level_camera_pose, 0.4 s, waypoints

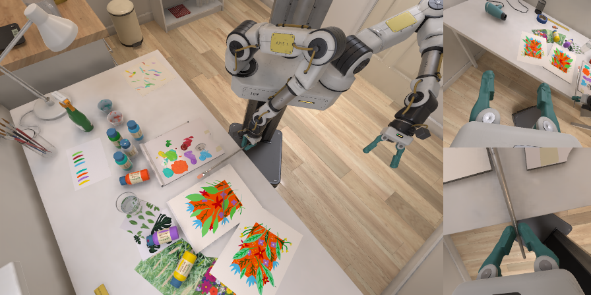R 144 876 469, -22 96 -17, -61 0 79, 5. L 524 613 297, -48 57 -67, -82 -1 57, 72. Camera 909, 4 89 46, 100 -4 0
R536719367478596483439500579005 L631653324452557433418499557072

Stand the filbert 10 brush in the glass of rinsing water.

R529709345473593476445506583000
